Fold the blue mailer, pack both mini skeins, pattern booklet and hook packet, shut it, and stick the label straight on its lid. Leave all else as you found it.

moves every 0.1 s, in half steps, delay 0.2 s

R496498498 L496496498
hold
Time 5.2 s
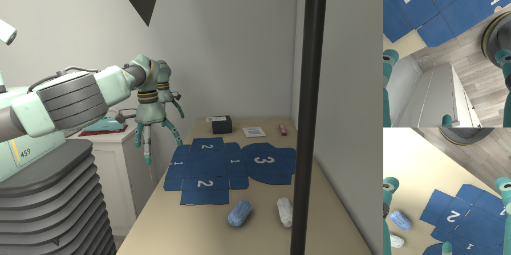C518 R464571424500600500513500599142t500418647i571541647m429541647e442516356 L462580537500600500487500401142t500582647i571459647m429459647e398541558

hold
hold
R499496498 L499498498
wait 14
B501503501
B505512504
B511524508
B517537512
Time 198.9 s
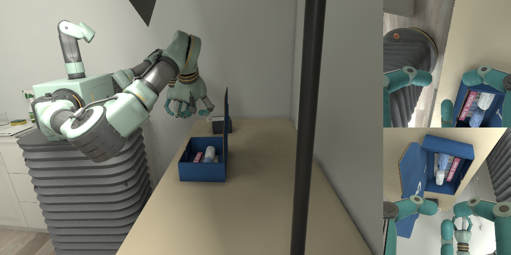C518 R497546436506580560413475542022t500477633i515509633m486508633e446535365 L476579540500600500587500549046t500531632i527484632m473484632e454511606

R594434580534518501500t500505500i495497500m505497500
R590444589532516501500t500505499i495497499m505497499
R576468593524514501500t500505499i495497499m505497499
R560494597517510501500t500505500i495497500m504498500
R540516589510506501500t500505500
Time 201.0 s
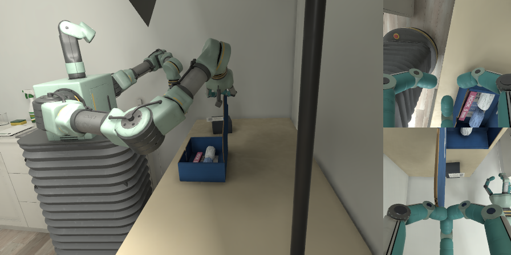C518 R522539465516557580420459544000t500492632i506503634m494503634e463542385 L476579540500600500587500549030t500523632i520488632m480489632e454511606

R443520509499500496500t500514490i479488480m521489480 Lt500497500i496502500m504502500
R443526509497500488500t500512490i481489481m519489481 Lt500496500i496502500m504502500
R447532507495500474500i482489482 Lt500496500i496502500m504502500
R457538507493500464500t500511490m518489482 Lt500496500i496502500m504502500
R466540503491500458500t500510490i483489482m517489482 Lt500496500i496502500m504502500
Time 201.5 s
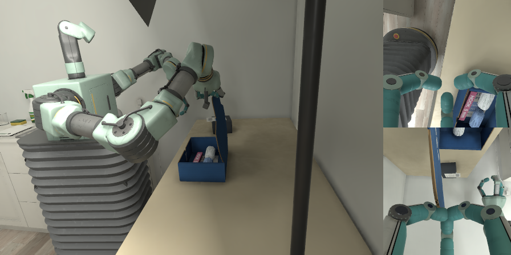C518 R512540467518557580419463545000t500494632i505503633m495503633e459545380 L475579540500600500587500549018t500518632i514492632m486492632e454511606

R477544501490500456500 Lt500496500i496502500m504503500
R483548499490500456500i484489483m516489483 Lt500496500i496503500m504503500
R487550499490500456500t500509491i485489483 Lt500496500i496503500m504503500
R487546499492498455500t500509491m515490483 Lt500495500i496503500m504502500
R486538500492500455500t500509491i486490484m515490484 Lt500495500i496502500m504502500
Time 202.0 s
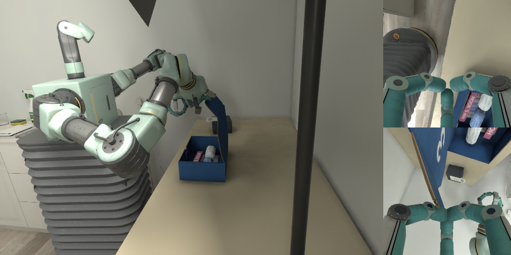C518 R506545469535554577412491546000t500493631i505503632m495502632e455552375 L475579540500600500587500549005t500512633i509495632m491495632e454511606

R484536498492500452500t500506494i490492489m510493489 Lt500495500i496502500m504502500
R487538499492500452500t500502498i495495495m505496495 Li499500499m502501499
R490540499492500452500t500498500i501499499m499499499e467582505 Lt500497498i495502497m505503497
R494542499491500453500t500498501i502499500m499500500e465584509 Lt500497497i495503496m505503496
R497544499491500453500t500503498i495496494m505496495e461588514
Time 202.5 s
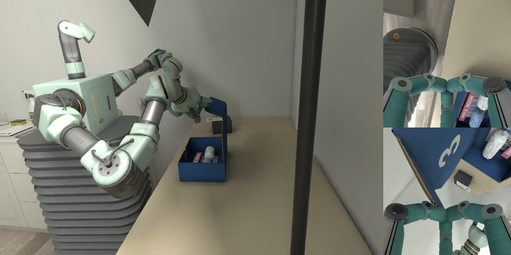C518 R504552469550545574414522545000t500491630i506501631m494501631e449564373 L475579540500600500587500549000t500508634i507496634m493496634e454511606

R501544497491500453500t500509494i488492488m512492488 Lt500497498
R505546497492500452500t500511492i485491485m514491485
R507546496493500454500t500510493
R509546496492502455500t500508494i488493488m512494488
R509538496493502464500t500504498i494495494m507496494
